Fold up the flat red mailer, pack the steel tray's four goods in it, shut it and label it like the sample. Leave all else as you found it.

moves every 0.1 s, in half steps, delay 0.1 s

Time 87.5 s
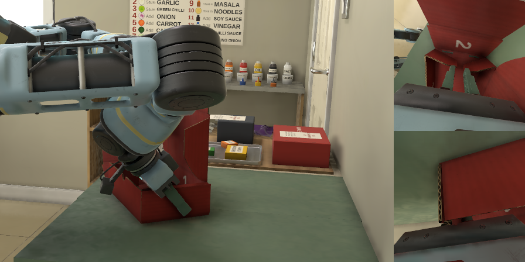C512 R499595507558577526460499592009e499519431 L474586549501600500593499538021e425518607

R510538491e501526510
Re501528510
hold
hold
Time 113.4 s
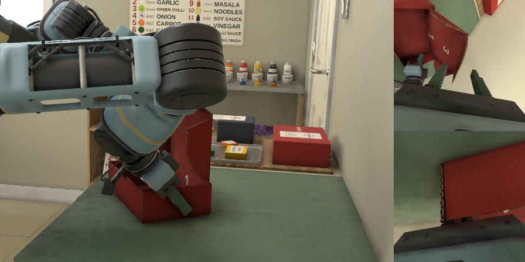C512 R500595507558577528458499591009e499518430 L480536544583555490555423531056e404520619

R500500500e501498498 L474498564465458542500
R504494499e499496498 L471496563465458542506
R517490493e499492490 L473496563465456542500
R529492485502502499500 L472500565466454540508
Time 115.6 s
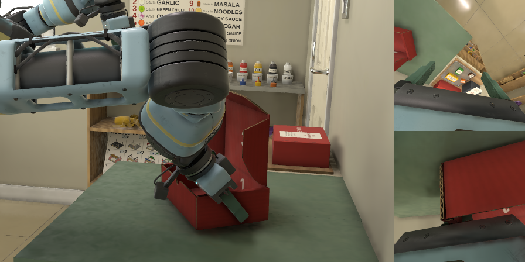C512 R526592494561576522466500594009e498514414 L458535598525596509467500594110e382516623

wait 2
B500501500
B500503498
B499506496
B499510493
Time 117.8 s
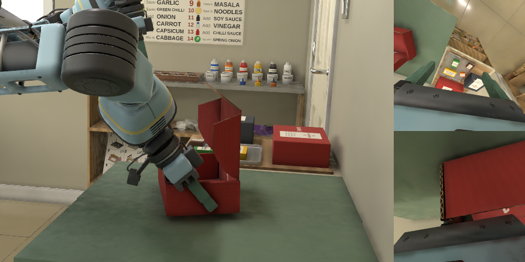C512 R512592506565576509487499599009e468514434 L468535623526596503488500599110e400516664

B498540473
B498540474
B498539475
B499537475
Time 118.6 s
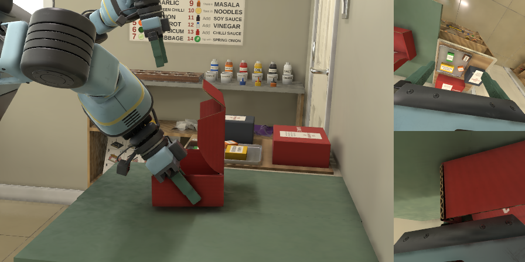C512 R505592516565576499503499600009e450514452 L479535638526597499503500600110e417516689

B498529481
B498526483
B499523484
B499521486
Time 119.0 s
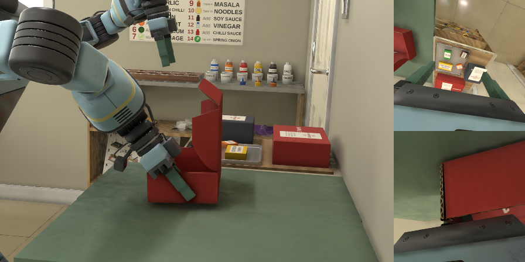C512 R502592521565576495508500600009e444514459 L483535644526596498509500600110e425516698

B499518488
B499515490
B499511492
B499508495
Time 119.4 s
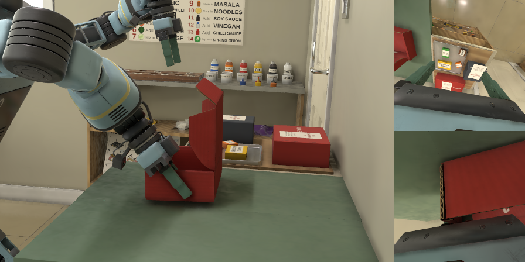C512 R501592523565576492512500599009e440514464 L487535647526596497513500599110e430516704

B500505497
hold
hold
hold
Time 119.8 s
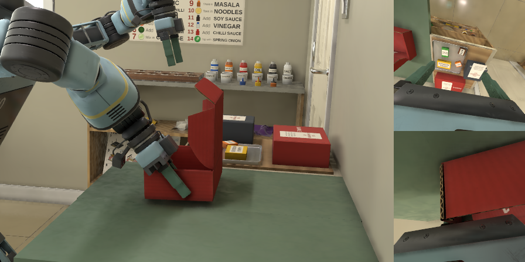C512 R500592524565576492513500599009e439514466 L488535648526596496514500599110e432516705

hold
hold
hold
hold
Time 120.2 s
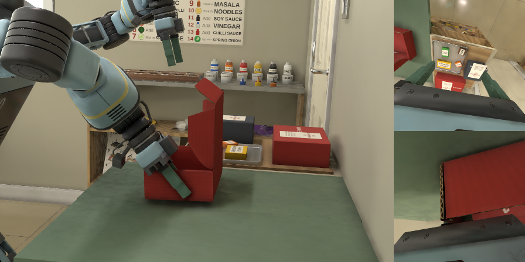C512 R500592524565576492513500599009e439514466 L487535648526596496514500599110e432516705

hold
R500508500
R500514500
R500518500
R500516500500500500511
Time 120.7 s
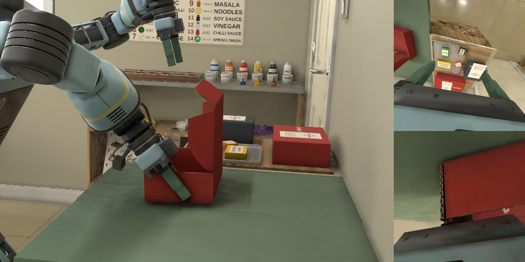C512 R500594524565576492513500599009e439516466 L488535648526596496514500599110e432516705

R498514501
R496510501500500500524
R494506502
R492498500
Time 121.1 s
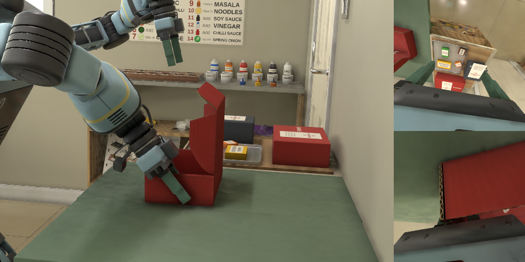C512 R500594524564576492513499599033e439516466 L488535648526596496514500599110e432516705

R482468501
R470436505499500496503e484458488
R464420505499498498500e477444486
R465422502496492501506e471442482
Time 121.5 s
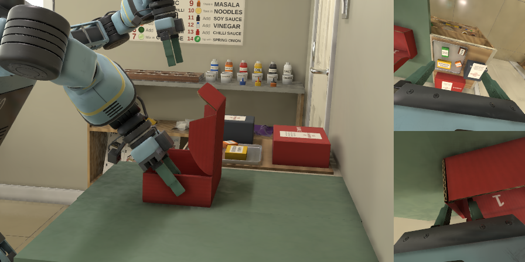C512 R497588525565576492513499599036e437512464 L488535648526596496514500599110e432516705

R479438492488472508500e463446474
R492454481477450515506
R501462475474438518500
R501462475475436520506
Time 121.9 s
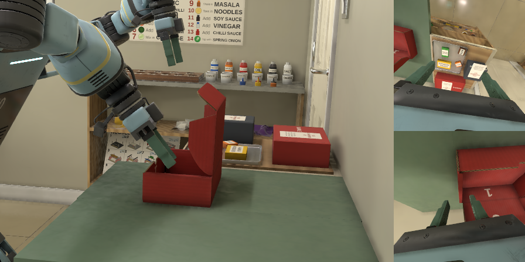C512 R491574523561579498493509599048e430501459 L488535648526596496514500599110e432516705

R501462475474438518500
R501462475474438518505
R503466476474438518500e483498484
R508470479477436515503e494526481
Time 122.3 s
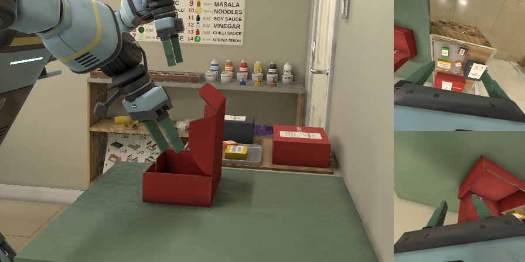C512 R491566518549587507448522582059e422494454 L487535648526596496514500599110e432516705

R515478481479434515500e504534486
R522482483483432513503e513524500
R530484489485430513500e520516511
R533486492489430512500e529514520
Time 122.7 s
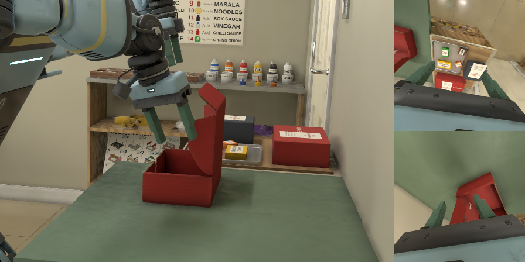C512 R494561513533593513414524545065e422499452 L488535648526596496514500599110e432516705

R535490491489430512500e536514529
R536490489489430512505e540514536
R536490489489428512500e545512545
R534488490491430511500
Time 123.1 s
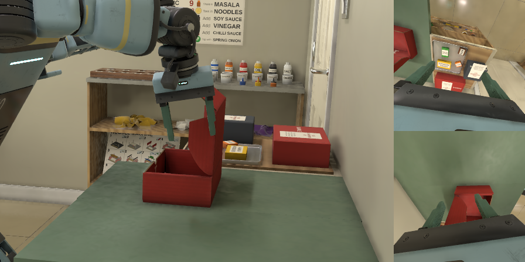C512 R502558511516597518402517495070e430502458 L487535648526596496514500599110e432516705

R523494493494452508500
R510498497
R501498498498496499500
hold
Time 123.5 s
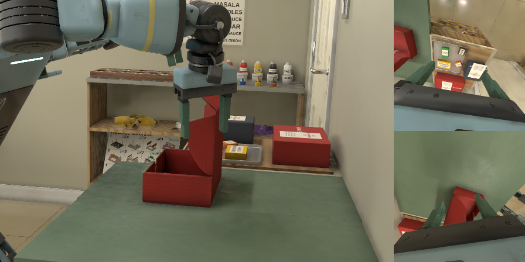C512 R507556510503598518409510461070e436504466 L488535648526596496514500599110e432516705

L502502499
L526530484499500498500
L558564464
L575584452499500496500
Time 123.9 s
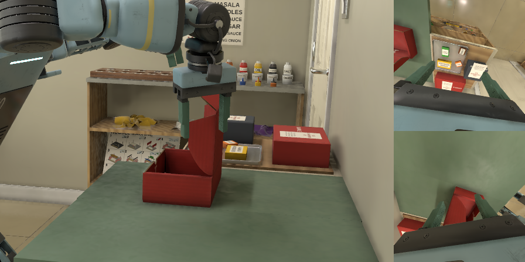C512 R507556510504599517409510460070e436504466 L490537647527596496514500599110e433516705

L579588451
L579588451498498494500
L579586451500498494500e549526456
L579586451500500494500e548526452
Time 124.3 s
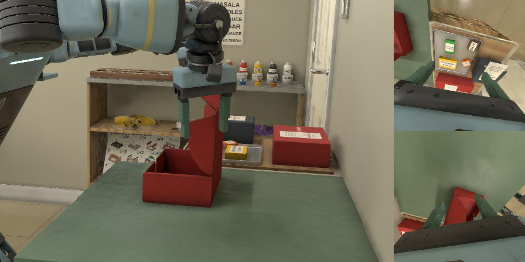C512 R507556510504599517409510460070e436504465 L506555637529596496513500599110e444522697

L579586451498500494500e548528446
L579586451498500494500e545532442
L577584451498500494500e545534436
L553560467
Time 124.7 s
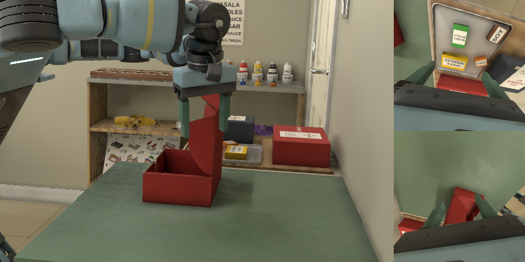C512 R507556510504599517409511460070e436504465 L523574627532595496513500599110e454528686

L521522487
L504498499
hold
hold
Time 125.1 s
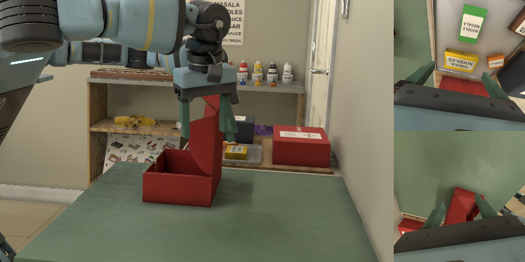C512 R507556510504599517409510460070e436504465 L530581623533594495513500599110e458531680

hold
L510522499501500498497
L516542499
L515546500500498500497
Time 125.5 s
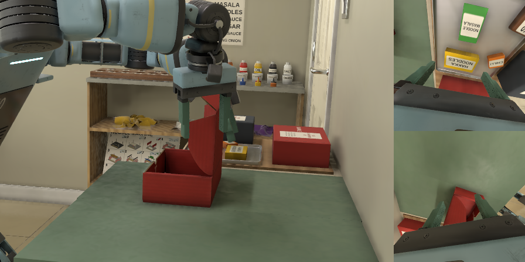C512 R507556510504599517409510460070e436504465 L531584623534594496513500599107e459533679

L511536501500498500497
R500500500 L504532501
L500526500
L500516500
